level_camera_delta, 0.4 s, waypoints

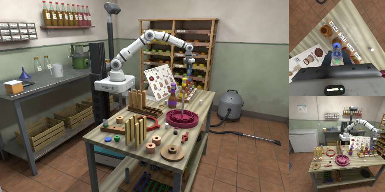R 431 406 1752, 12 99 7, 47 1 -88, 33. Base. Camera 647, 0 35 93, 100 0 0

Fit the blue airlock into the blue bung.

R508527505500500500492 B500500500
